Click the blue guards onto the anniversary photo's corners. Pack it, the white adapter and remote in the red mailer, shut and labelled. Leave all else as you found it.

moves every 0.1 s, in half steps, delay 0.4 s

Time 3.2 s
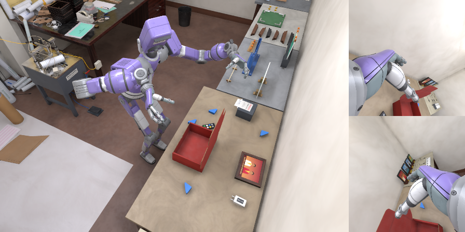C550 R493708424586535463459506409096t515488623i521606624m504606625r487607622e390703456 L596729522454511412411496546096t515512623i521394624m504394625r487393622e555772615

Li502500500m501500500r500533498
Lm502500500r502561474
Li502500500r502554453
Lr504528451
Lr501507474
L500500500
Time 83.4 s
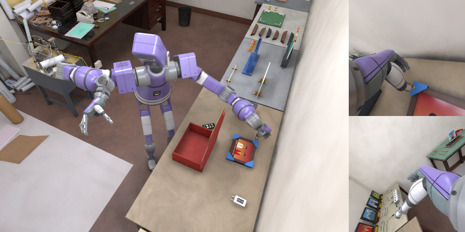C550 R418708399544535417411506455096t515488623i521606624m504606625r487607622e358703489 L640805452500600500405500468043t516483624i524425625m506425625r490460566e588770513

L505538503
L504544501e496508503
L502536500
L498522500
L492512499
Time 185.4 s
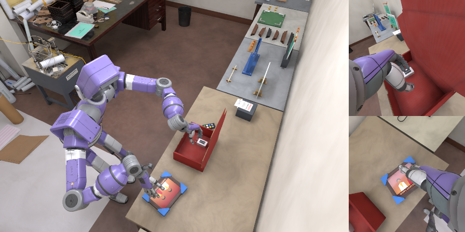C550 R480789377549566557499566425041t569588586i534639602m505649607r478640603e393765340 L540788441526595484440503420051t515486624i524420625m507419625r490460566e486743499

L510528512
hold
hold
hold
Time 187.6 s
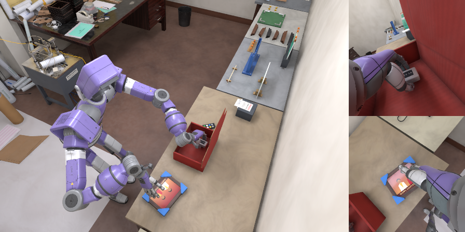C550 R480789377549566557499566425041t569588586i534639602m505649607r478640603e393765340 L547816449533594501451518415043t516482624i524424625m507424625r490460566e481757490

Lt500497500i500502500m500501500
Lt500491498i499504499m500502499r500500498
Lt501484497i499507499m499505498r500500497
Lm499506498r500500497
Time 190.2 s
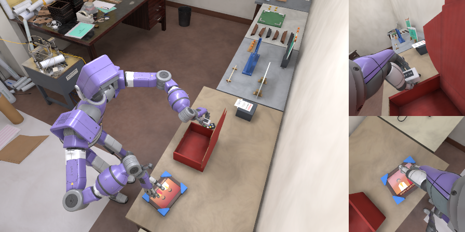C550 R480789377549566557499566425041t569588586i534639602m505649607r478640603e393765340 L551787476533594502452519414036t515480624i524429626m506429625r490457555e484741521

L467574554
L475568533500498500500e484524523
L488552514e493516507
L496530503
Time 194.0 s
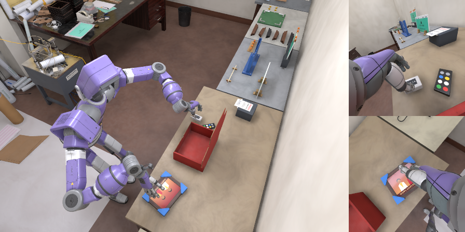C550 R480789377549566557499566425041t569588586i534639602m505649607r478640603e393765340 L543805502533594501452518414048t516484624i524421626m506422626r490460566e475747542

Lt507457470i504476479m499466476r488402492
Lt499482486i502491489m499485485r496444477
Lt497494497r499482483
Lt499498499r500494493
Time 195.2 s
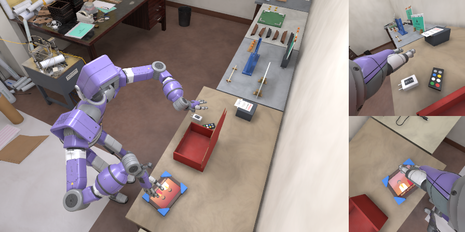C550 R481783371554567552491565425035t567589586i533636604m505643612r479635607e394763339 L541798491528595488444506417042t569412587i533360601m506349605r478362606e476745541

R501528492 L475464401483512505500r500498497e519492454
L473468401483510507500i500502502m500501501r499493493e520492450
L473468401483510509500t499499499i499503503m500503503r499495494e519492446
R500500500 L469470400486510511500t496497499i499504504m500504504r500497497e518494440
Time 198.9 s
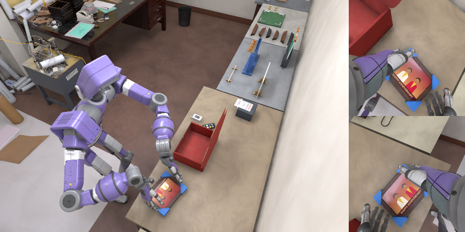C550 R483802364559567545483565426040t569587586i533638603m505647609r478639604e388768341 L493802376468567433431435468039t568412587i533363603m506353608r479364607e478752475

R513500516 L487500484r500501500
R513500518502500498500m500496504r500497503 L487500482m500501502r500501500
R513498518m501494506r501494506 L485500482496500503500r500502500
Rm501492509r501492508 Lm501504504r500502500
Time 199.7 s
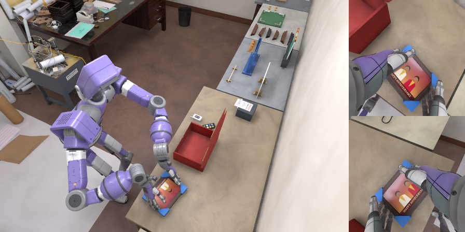C550 R486804368559568544481564425043t569587586i533638603m505653602r477644598e393771343 L490804373469568433431436466042t568412587i533363603m505347603r477356598e476752470

R506454511m502487512r502488511 L488452490m502514514r502513513
R506440511m502486512 L488438490m502516515r501510512e508458497
R508426511r502488511 L488424488m502517515r502511512e508442499
R508418511m503486512r502488511 L486418488m502518516r502513513e506442497
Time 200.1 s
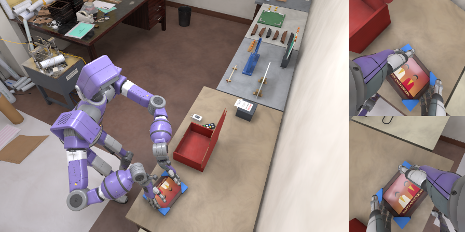C550 R486801368559568543481564425042t569587586i533638603m505651605r478642600e394770342 L490801373470568433431436466042t568412587i533363603m505345600r477355595e477750471

R508420513m503486512r502487511 L484420487m502518516r502510510e503444495
R508434513m502485512 L484432487m502519516r502511511e501448496
R508448513r502486511 L484446487m502519516r502512512e499462496
R508470513m502484512 L484468487m502520516r502514513
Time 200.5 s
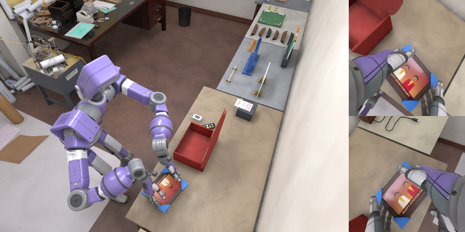C550 R486786367559569543480563425041t569587586i533638603m505650606r478641602e398766341 L491786373470569434431437465041t568412587i533363603m505348604r477357599e479740471

Rr502486511 Lm502521517r502514513
Rm503484513 Lm502521516r502515512
Rr503486511 Lm502521516r502515512
Rm503483513r503485512 Lm502522516r502515512
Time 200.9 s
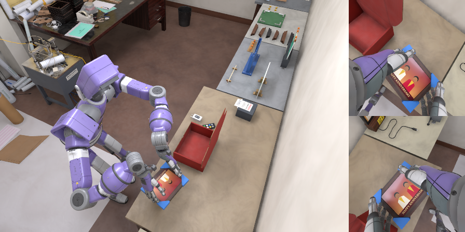C550 R486776367559569542480563425041t569587586i533638603m505649607r478640603e402763341 L491776373471569434431437465040t568412587i533363603m505349605r478358600e479731471

Rm502482514 Lr502515512
R514498520m502482514 L484498487m502521516
R525498538m502482514r502484513 L495498505m502521516r502515512
R541498560509494492500m502481515 L509498529491500506500m502522516
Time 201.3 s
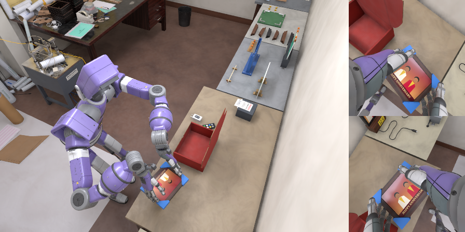C550 R485776367559569542480563425041t569587586i533638603m506649606r478640602e402763341 L491776373471569434431437465039t568412587i533363603m506351607r478360602e479731471

R555498582509490492500r502483513 L525498551491498506500
R563498597509488492500m502480515 L533498565491496508500r502515512
R566498602507488493500r503482513 L534498569491498508500e522506579
R568498604507488493500m502480515 L534498571491498506500r502515512
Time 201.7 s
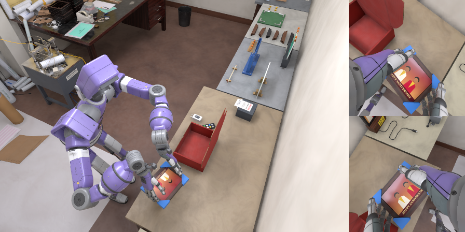C550 R488776371558569542480563425041t569587586i533638603m506649607r478640602e407764343 L494776378472570434431438464039t568412587i533363603m506352608r478361603e481731475

R569498606509490492500m502480515r503483513e578506556 L536496571491498506500r502516512
R569498606509490492500 L536498571491496508500m501522516
R567498604509488492500 L536498569491496508500
R567498606509488492500m502480515 L536498567491496506500
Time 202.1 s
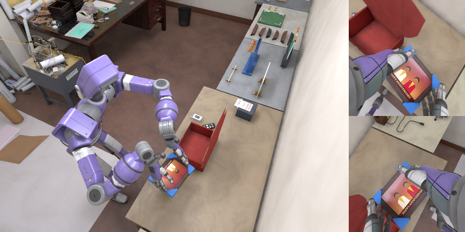C550 R498776385556570545484562423040t569587586i533638603m506648608r478639603e423766352 L503776392475569433433437461039t568412587i533363603m506352608r478361603e485731491

R565498607509488492500r502482514 L538498567491498506500r502515512e497506567
R567496608509488492500m502479515 L540498568491498506500
R567496608511488494500 L540496568490496504500
R565498609511490494500m502479515e549484575 L540496568490496504500r503515512
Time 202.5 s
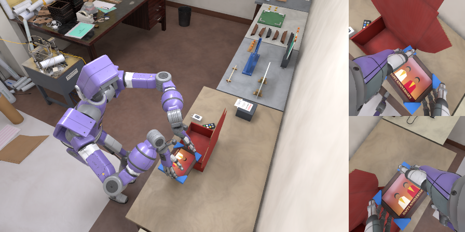C550 R511776404553570548488562423040t569587586i533638603m506648608r478639603e438765363 L516776412479570431435437456039t568412587i533363603m505353609r478362604e486733506

R563498607509490492500r503482513e543472564 L537496565490498504500m502523516
R560496603509490492500e541464560 L537498561491498506500
R552496591511490492500e532472555 L530500548491498506500r503516512
R539494573511492492500 L519498527489500504500
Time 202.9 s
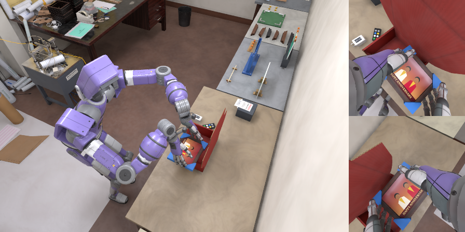C550 R523776422550570551492562422040t569587586i533638603m506647609r478639604e449762378 L527776431483570430438438453039t568412587i533363603m505352608r478361604e485733519

R525496549 L503496504m503523515
R512496533 L491498485r503515511
hold
Rm501481514 Lm502522515
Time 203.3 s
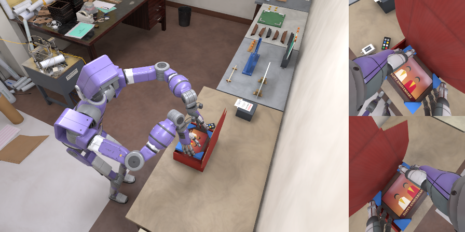C550 R532776436548570553496562422040t569587586i533638603m506647609r478639604e456755388 L536776445486570430440438450039t568412587i533363603m505353609r478362604e483733527

hold
hold
R514518520r502482513 L493518473
R519538515511498494500 L501538467490508504500r503514510
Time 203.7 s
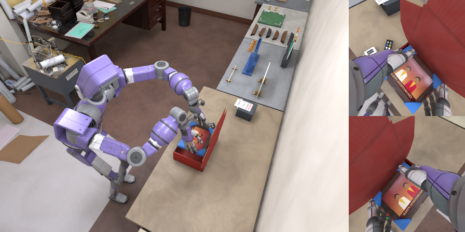C550 R533776437548570553496562422040t569587586i533638603m506647609r478639604e456755389 L536776446486570430440438450038t568412587i533363603m506353609r478362604e483734528

R519558515 L501558467
R517560517509498494500i500502497m502485512r502486511 L499560468i500498498m502519514r502512509
R512562520509498494500i501503497m502487511r502488510 L493564473i500496497m502516513r502508507
R510562521m502487510 L489564473m502515512r501507506e500532490
R507558519m502487511r502488510 L490560475m502515513e499528492
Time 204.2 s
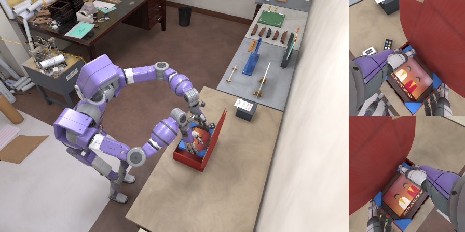C550 R534781436549570553495562422040t569587586i533638603m505647609r478639604e455758390 L538781445485570430439438451038t568412587i533363603m506353609r479362604e483737526

R507550517m502487510r502488510 L490550477490504504500m502516513r501508507
R505534519m502488510 L490536479
R503524520m502488510r502489509 L488524480m501516513r501508508
R505516519m502489510e496508501 L488518480r501508507
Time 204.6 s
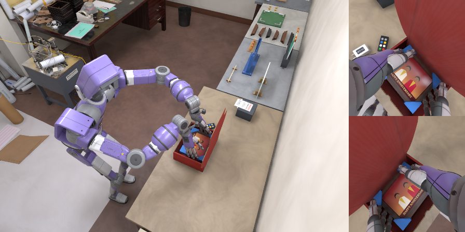C550 R536796436549569553495562422042t569587586i534641600m506649608r478640603e453764390 L539796444484570430439437451042t568412587i533359600m506350606r478359602e483742524

R505514517m502489509r502489509 L489516482r501508507
R502508510r502489509 L494510487m502516513
R497500505 L497502492r501507507
R496498501m502490509r501490509 L497498496m502515512
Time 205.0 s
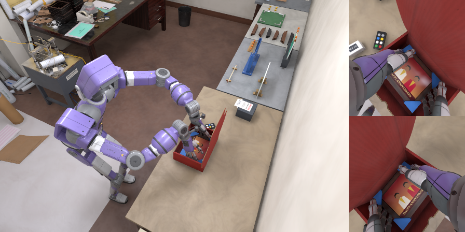C550 R536802436549569553496563422043t569587586i534641600m506650606r478641601e452767391 L539802444484569430439437452042t568412587i533359600m505350606r478359601e483746524

R495496497508498497500m501492507r501492507 L500498500m502513510r501505505
R495496495m501493506r501494506 L503498504m501511509r501503503
R495498495m501495504r500496504 L503498504m501509507
R498498498m501498502r500498502 L500498502m501506505r500499499
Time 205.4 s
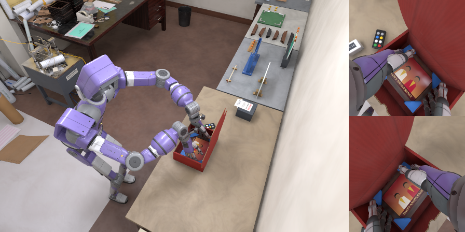C550 R535803435549568554496563423042t569587586i534641600m506647608r479639603e451768389 L540803445484569429439437452041t568412587i533359600m506352608r478361603e483746524

Rm500500501r500500501 Lm501504503r499496496
Rm500501499r500501499 Lm501502502r499495495
Rm500501498r500502498 Lm500501501r499496496
Rm500502498r500502497 Lm500499500r500498497
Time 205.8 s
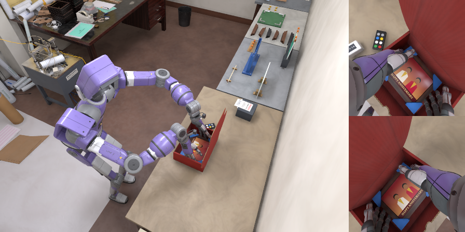C550 R534803434550567555497565424040t569587586i534641600m507644611r479636607e450769387 L540803446483567428439435454039t568412587i533359600m506356612r479364607e482747525

Rm500503497r499503497 Lm500499499
Rm499503497r499504496 Lm500498499r500499499
Rm499503497 Lm500498498
R500498500i499498502m499500500r500499500 L500498500i500499498m499500500r500502502
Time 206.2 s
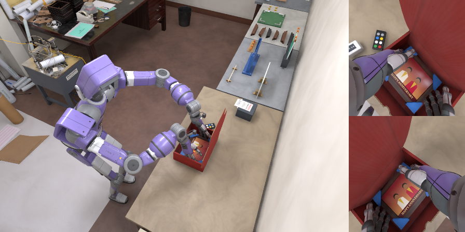C550 R534803434550566556498566424041t569587586i534641600m506646609r479638605e450769387 L540803446482567428439435455039t568412587i533359600m506355611r478359601e482747525

R500484500t499501500i500499501m500497502r500499501 L500484500i500501500m499495494
R500464500t498502500i499497503m500495505r501497503 L500464500
R500440500t500501500i500499501m500501500r500500501 L500440500m500493492
R500424500e517462495 L500424502i500499498m500494493e503462506
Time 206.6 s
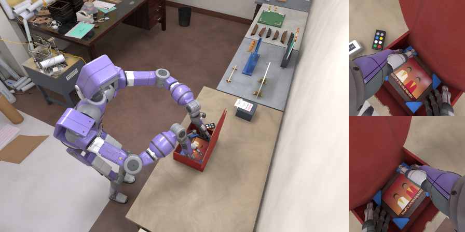C550 R534803434550566556498566425043t569587586i534640600m506650606r478641601e449769387 L540803446482567428439435455040t568412587i533359600m506354610r478358601e482747525

R500410500t501499500 L500408500i501494493m500494493r500502502e505454503
R500406498 L500408500i501496495m500498497r500504505e504454501
R500420500 L500420498t498499499i500500499m500504504r501509508
R500446500 L500444500t498498499i499506505m500510510r502513510
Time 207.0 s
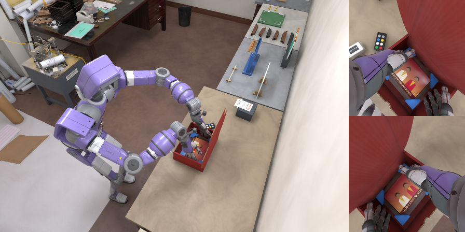C550 R534794434550566556498566425040t569588587i533638602m505648608r478640603e452764386 L540794446482566427439435455040t568412587i533363604m505350606r478360602e483742526

R500470502 L500470500t497498499i499506505m500515513r502513508
L500490500t502501500i501496495m501500500r499490492
Lm500495496r498486489
Lt503502501m500493494
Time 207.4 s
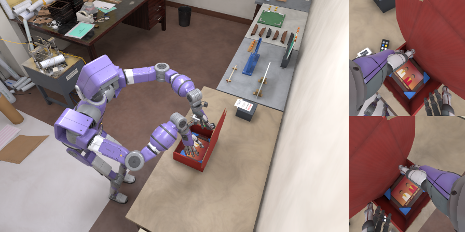C550 R534777434550566556498566425041t569588586i533638602m505649607r478640603e455756386 L540777446482567427439435455040t567411586i533364605m505349605r479367609e483735526

hold
hold
hold
hold
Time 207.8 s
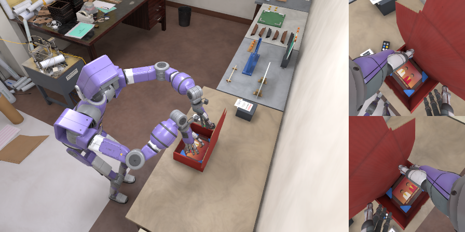C550 R534775434550566556498566425041t569588586i533638602m505649607r478640603e455756386 L540775446482567428439435455039t569412586i533365605m506351608r478361604e483734526

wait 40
Lt500501501
Lt505516510i498504503m500504503r501505504
Lt498548529i494515512m500517511r504536518
Lt471578536i492522515m501527515r509581506
Lt447576526i493523513m501534513r511590465
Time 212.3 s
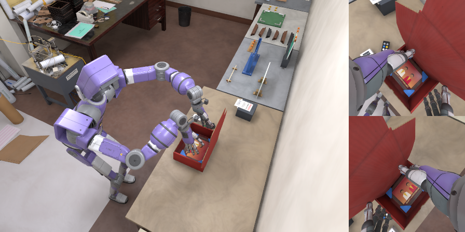C550 R534775434550566556498566425041t569588586i533638602m505649607r478640603e455756386 L540775446482566427439435455040t569412587i533364605m506351607r478360603e483734526

Lt452550510m500525508r507557446
Lt474528498m500514503r503517459
Lt491513497
Lt494507498r500500496
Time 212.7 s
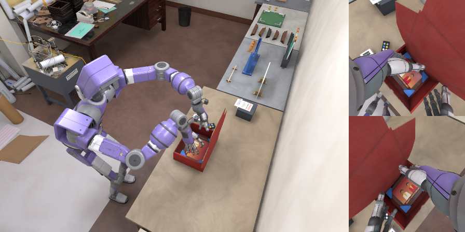C550 R534775434550566556498566425041t569588586i533638602m505649607r478640603e455756386 L540775446482566427439435455090t535493627i524391623m507385624r489455593e483734526

hold
hold
Rt500499501
Rt505485510i498494506m500496503r500498501
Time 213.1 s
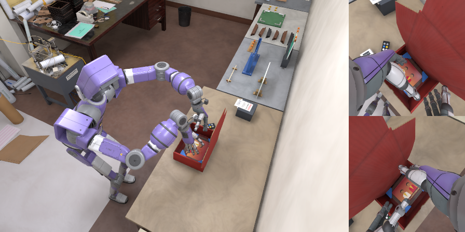C550 R534775434550566556498566425041t569588586i533638602m505649607r478640603e455756386 L540775446482566427439435455096t518511623i523394624m506393626r490460567e483734526

Rt498452529i494483514m501485510r504461518
Rt471423537i492474519m501471515r509416505
Rt447424526i493475515m501469513r511411469
Rt452450510i496483509m500474508r508444446
Rt474471497m500485502
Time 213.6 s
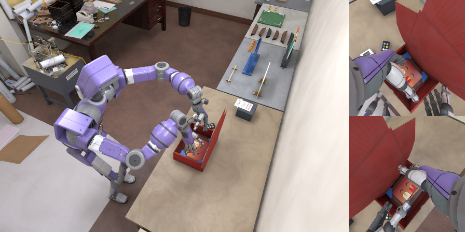C550 R534775434550566556498566425052t573570599i531631609m506643612r479630611e455756386 L540775446482566427439435455096t515513623i523394624m506393626r490459566e483734526

Rt491485496
Rt491487496m500498500r500500496
Rt488489496 Lt505497502
Rt487490496 Lt506496502
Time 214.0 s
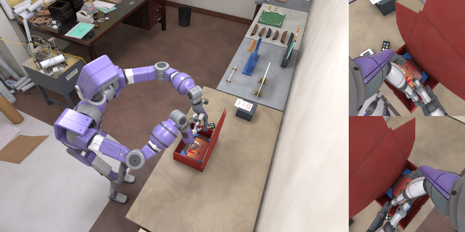C550 R534775434550566556497566425094t525499626i524606624m506610625r490541575e455756386 L540775446482567428439435455096t513513622i523394624m506393626r490459566e483734526

Rt489491496 Lt508494503
R497494505498496498500t490492496 L502500502500498498500t507492503i500503501m500504500
R492482499489490494500 L505494517496500489500t506487503i500509501m500510499
R486472490476484490500 L509490539494500475500t506484504i500511501m500512500
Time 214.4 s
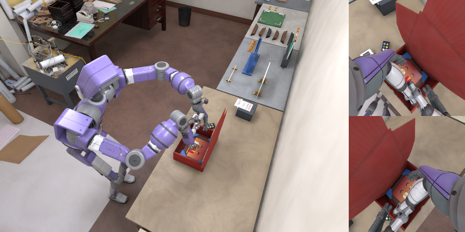C550 R534775433550566556497566425096t519489624i524605624m506606625r490540567e455756386 L540775446482566427439434456096t510516621i523394624m506393626r490459566e483734527

R475470474463476486500t490493496 L511500565491500459500i500512500m500512500
R466474457457468483500 L510514583491500449500t505496503i500511500m500512500
R457488436450462482500t496497499e466488423 L508526592498502443500t503503501i500511500m500512500
R451496425451460484500t505504502e455488412 L504530593511504445500t501498502i500501500m500502500
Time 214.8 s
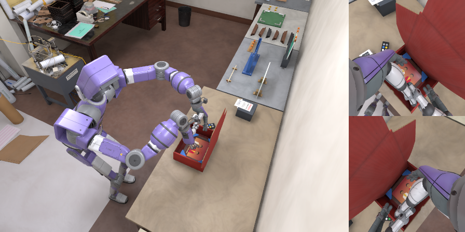C550 R534774433549568554500562422096t517489623i524605624m506606625r490540566e455754385 L540773448485565426434437458096t510517620i523401626m506400625r490459566e481735533

R445504416451462488500t507505503e443490406 L504536593527502455500t500476502i500507500m500507499r500500498
R442510412454462492500t506504502e434492408 L504540593539500465500t500496500i500504500m500503500r500501500
R442514412456464493500e424492410 L505542590545494476500t500498498i500504500r500500501
R442516410459464495500e414490413 L503546591546486484500t500501498
